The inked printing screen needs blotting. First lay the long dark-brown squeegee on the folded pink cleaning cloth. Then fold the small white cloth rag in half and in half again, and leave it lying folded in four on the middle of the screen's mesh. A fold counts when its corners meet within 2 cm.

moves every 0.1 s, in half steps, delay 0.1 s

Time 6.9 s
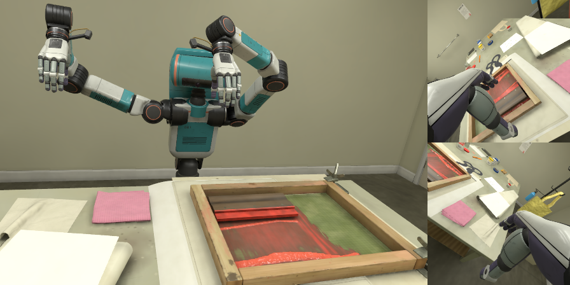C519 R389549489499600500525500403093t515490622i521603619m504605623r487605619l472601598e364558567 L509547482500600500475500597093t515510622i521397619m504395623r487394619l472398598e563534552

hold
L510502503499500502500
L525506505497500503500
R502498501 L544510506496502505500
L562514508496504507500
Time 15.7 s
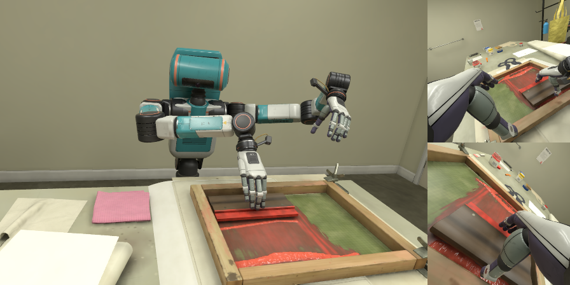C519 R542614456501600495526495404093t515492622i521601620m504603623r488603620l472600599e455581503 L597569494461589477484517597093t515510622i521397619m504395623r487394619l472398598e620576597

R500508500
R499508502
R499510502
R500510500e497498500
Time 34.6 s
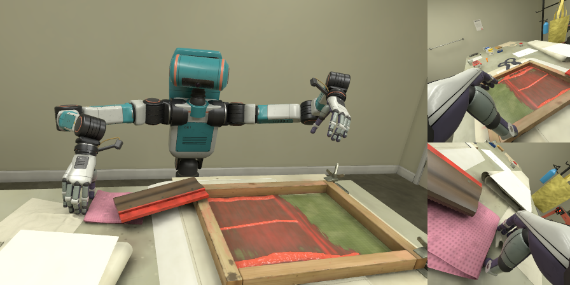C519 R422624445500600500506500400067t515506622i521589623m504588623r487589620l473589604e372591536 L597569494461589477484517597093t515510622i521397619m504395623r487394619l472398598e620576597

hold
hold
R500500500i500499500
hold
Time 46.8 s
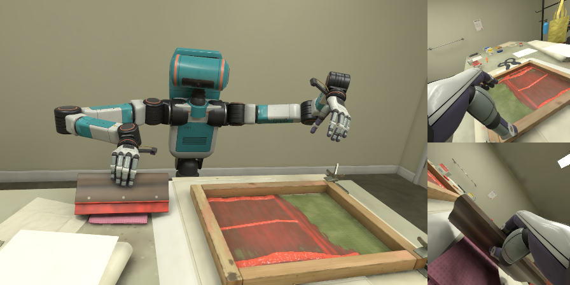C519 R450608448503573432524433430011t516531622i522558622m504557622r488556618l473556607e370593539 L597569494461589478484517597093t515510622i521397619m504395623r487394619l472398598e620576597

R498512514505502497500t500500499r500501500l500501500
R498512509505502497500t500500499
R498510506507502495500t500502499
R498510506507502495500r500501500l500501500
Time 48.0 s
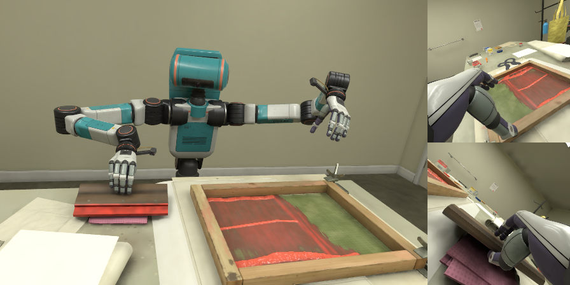C519 R448615452509580440516440422038t515520622i521572623m504572623r487572619l473574608e368594542 L597569494461589477484517597093t515510622i521397619m504395623r487394619l472398598e620576597

R500496518t499493499i500507500m500507500r500507500l500507499
R497496519t500493500r500506500
R495496522t500495500
R493496523
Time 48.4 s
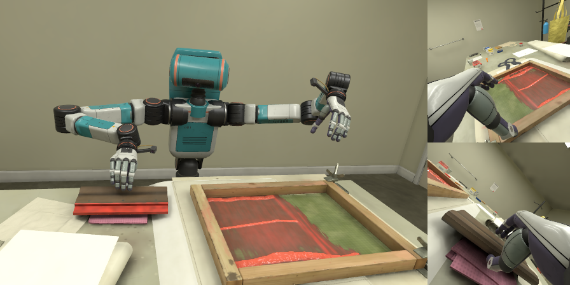C519 R448614456509580440516440422053t514512622i521579623m504579623r487580619l473581606e367593544 L597569494461589477484517597093t515510622i521397619m504395623r487394619l472398598e620576597

R494494526500502500500t501502500
R494486526t501504500
R495472525
R497458521
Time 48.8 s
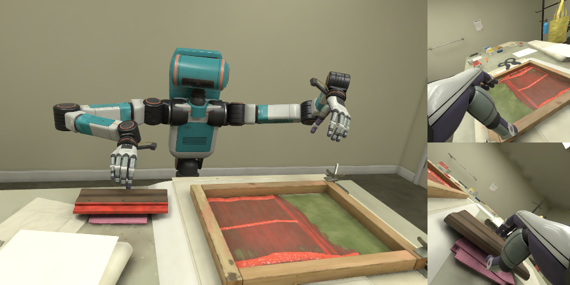C519 R447612461508580440516440422051t515513622i521580623m504580623r487580619l473582606e365592547 L597569494461589477484517597093t515510622i521397619m504395623r487394619l472398598e620576597

R497460516t500501500
hold
hold
R500500500
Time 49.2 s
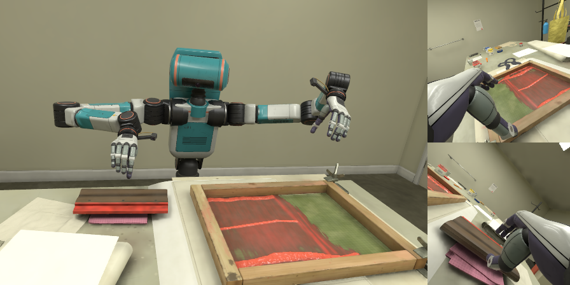C519 R446606464508580440516440422050t515515622i521580623m504580623r487580619l473582606e364591548 L597569494461589477484517597093t515510622i521397619m504395623r487394619l472398598e620577597

L500498500
Ri500502500
Rt500494501i499508499m501491497r500495499l500499500
Rt500486502i497516498m501476490r500481495l502487501
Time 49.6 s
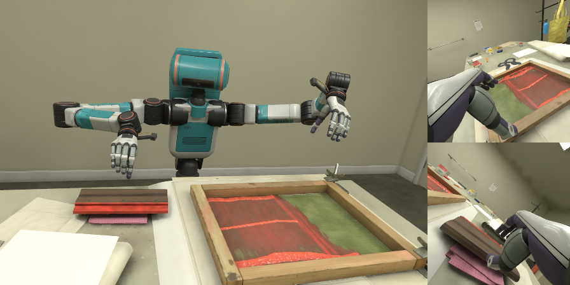C519 R446606464508580440516440422052t515514622i521582623m504578622r487579619l473581606e364591548 L597569494461589478484517597093t515510622i521397619m504395623r487394619l472398598e620576597

Rt500479500i495519496m502463474r502464480l505467493 L500498503
Rt500481499i496516496m502469472r504460466l507457475
Rr504472466l506467468
Rm501493491r502487478l505484475
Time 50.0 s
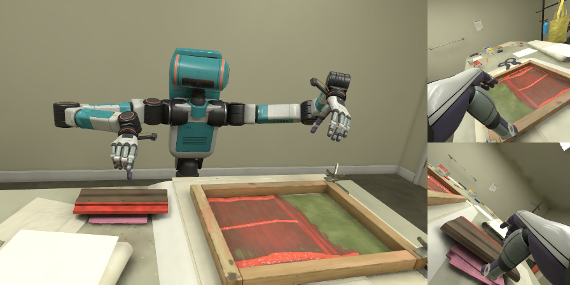C519 R447606464508580440516440422065t515491622i516602619m506540594r491535588l479537586e364591548 L597569494461589477484517597093t515510622i521397619m504395623r487394619l472398598e620576597

Rm500496493
Rr500499497l501499494
R497498500500502500500t500504500i499497501l502499495
R494498498500506497500t500508500i499494502r500500499
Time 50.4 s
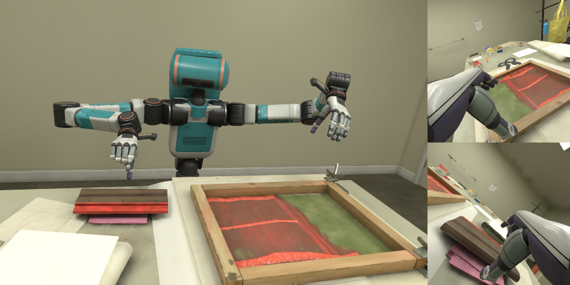C519 R446606464508580440515440422064t515491622i516603619m506536587r491532579l480533573e364591548 L597569494461589477484517597093t515510622i521397619m504395623r487394619l472398598e620576597

R490498497500514494500t500510500i499491503
R484500497501520493500t500511500i500490503e503492490
R480500496501526490500t500511500i500490502e506494487
R474498494502532489500t500511500i500490502
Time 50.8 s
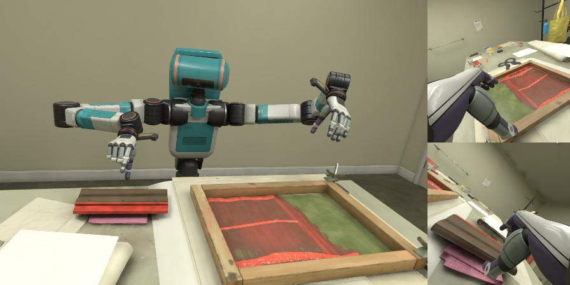C519 R443606463504580439500439420045t515504622i515591622m506536587r491532578l481532571e365590546 L597569494461589477484517597093t515510622i521397619m504395623r487394619l472398598e620576597

R472502492503534487500t500510500i500489501
R472500492500536487500t500507500i500494501
R471500494500536487500t500506500i500496500
R471500494503536487500t500504500i500495500
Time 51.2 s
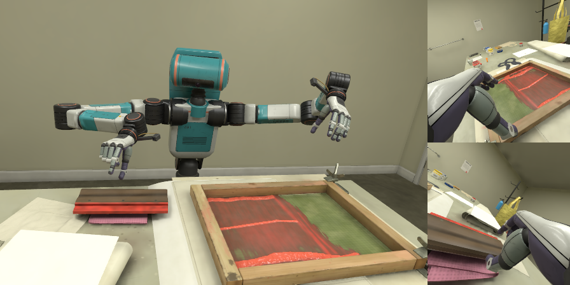C519 R436606461496580441473442423030t515514622i515582623m506536587r491532578l481532571e368591541 L597569494461589477484517597093t515510622i521397619m504395623r487394619l472398598e620576597

R472498492503536487500t500496500i500496500l501500499
R471498491502534489500t501509498i501483499m500499497r500499497l501500497
R471500491500534487500t500498500i500499500m500501500r500500499l501500500
R472500492500536487500t500502500
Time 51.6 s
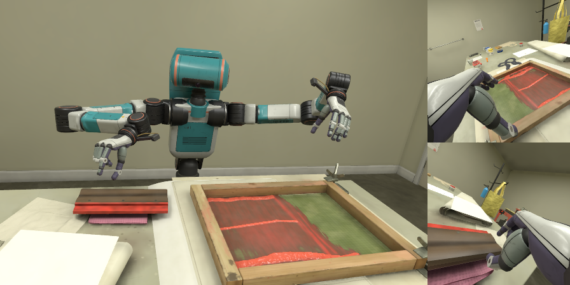C519 R430606459489582444448447433019t516519621i516570623m506536585r491531577l482532569e372592536 L597569494461589478484517597093t515510622i521397619m504395623r487394619l472398598e620576597

R471498494502536489500i499507500m500501501r500500501
R472500492503534487500
R472500489502534486500e518494479
R474498491500536487500e520484477
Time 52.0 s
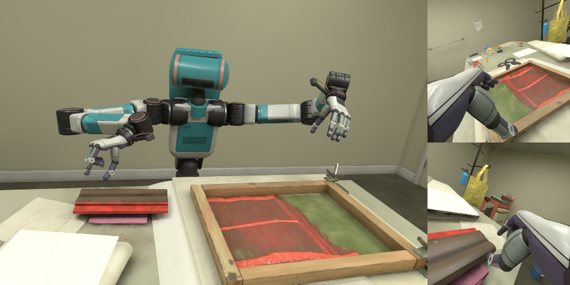C519 R423607458484584449427455449025t515517622i515577623m506537587r491531578l482532571e376592531 L597569494461589477484517597093t515510622i521397619m504395623r487394619l472398598e620577597

R474498491502534489500e518460482 L499498502
R474500491502532489500e515436489
R471496494502532489500e514426493
R470496495502534489500e514434496 Le499500502
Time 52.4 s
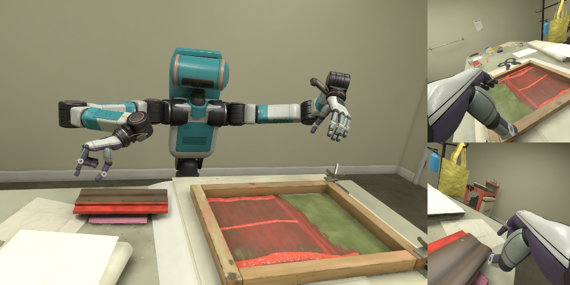C519 R417607455479587455413463469025t515517622i515577623m506537587r491531578l482532571e379580528 L597569494461589477484517597093t515510622i521397619m504395623r487394619l472398598e620576597

R468498494500536487500e517446496
R468500491502536486500e518456494
R470498492502534486500e518462494
R471498491503534487500e519468493
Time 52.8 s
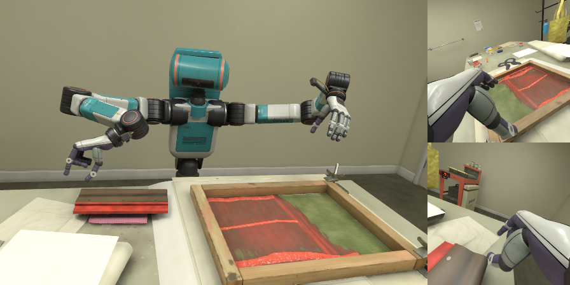C519 R410607454477589461404472494025t515517622i515577623m506537587r491531578l482532571e383570527 L597569494461589478484517597093t515510622i521397619m504395623r487394619l472398598e620576597

R471498491502536489500e522472490
R471500491500536487500e520482488
R470498492502534486500e519482490 L500500500
R470500492502534486500e518484492
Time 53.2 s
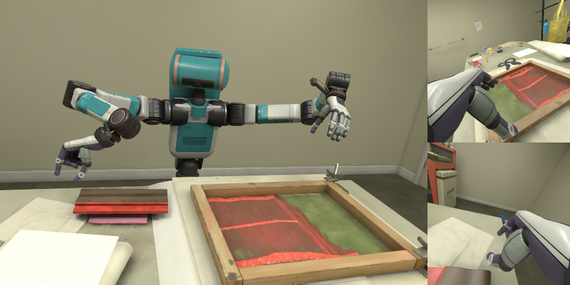C519 R403607452477592469404482520025t515517622i515577623m506537587r491531578l482532571e388565525 L597569494461589477484517597093t515510622i521397619m504395623r487394619l472398598e620576597

R471498491500534487500e520486488
R471500491502534489500e519490490
R470498492503534487500e523490485
R470498492502536486500e522494487
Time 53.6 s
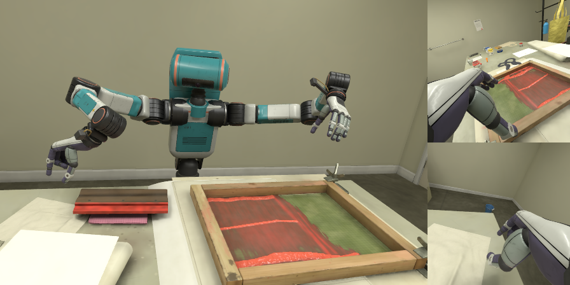C519 R397607450479595476411491544025t515517622i515577623m506537587r491531578l482532571e392562522 L597569494461589477484517597093t515510622i521397619m504395623r487394619l472398598e620576597

R470498492500534487500e521498484
R470500492500534487500e524496484
R471500491500532487500e526500482
R475498492501528490500e527500484
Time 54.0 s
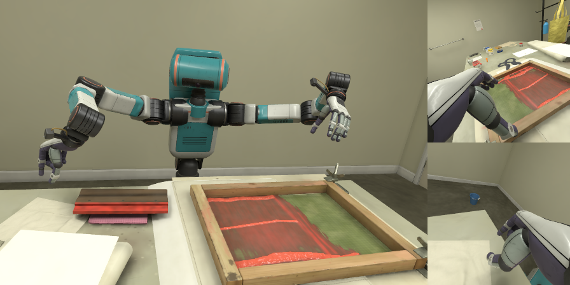C519 R391607448483597482425499566025t515517622i515577623m506537587r491531578l482532571e398562519 L597569494461589477484517597093t515510622i521397619m504395623r487394619l472398598e620576597

R480498496501522493500e524498487
R487498497500516494500
R489500498501510496500
hold
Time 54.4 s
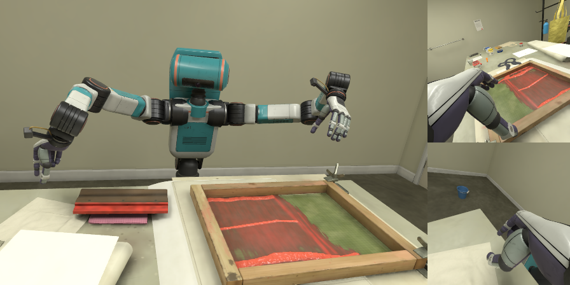C519 R387607448486598485434502575025t515517622i515577623m506537587r491531578l482532571e402562516 L597569494461589477484517597093t515510622i521397619m504395623r487394619l472398598e620576597

hold
hold
hold
hold
R501512498 L502498504
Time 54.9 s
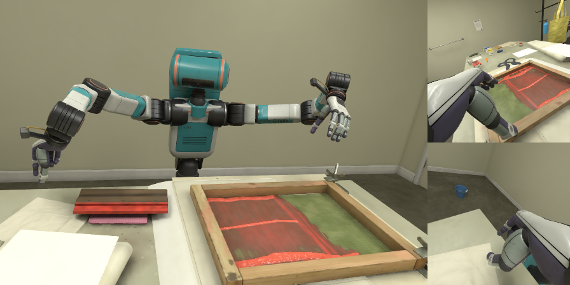C519 R387607448486598485434502575025t515517622i515577623m506537587r491531578l482532571e402562516 L597569494461589478484517597093t515510622i521397619m504395623r487394619l472398598e620576596

R501526498
R500540497500502500500
R500546494
R500546494
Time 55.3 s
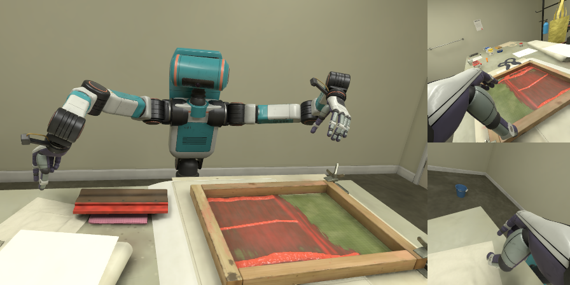C519 R387614447486598485435502576025t515517622i515577623m506537587r491531578l482532571e401566515 L597569494461589477484517597093t515510622i521397619m504395623r487394619l472398598e620576597

R500540497
R500532500e500506500
R500524500e500504500
R502512501
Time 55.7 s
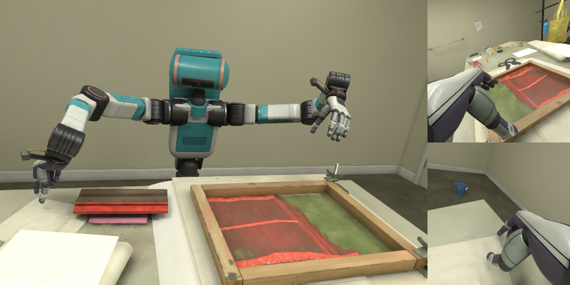C519 R387622446486598485435502576025t515517622i515577623m506537587r491531578l482532571e401569514 L597569494461589477484517597093t515510622i521397619m504395623r487394619l472398598e620576597

hold
hold
hold
R499498502
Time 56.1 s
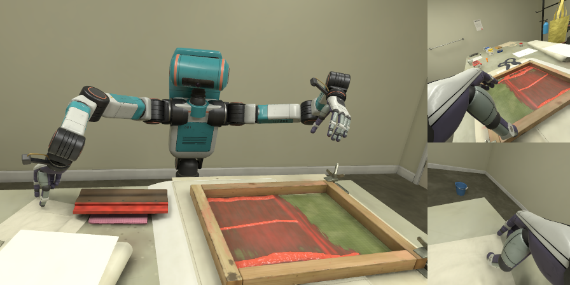C519 R387624446486598485435502576025t515517622i515577623m506537587r491531578l482532571e401569514 L597569494461589478484517597093t515510622i521397619m504395623r487394619l472398598e620576597

R499504502497500500500
R498510499 L500500500
R500508497 L500500500
Rt500503500i500498500 L502498501
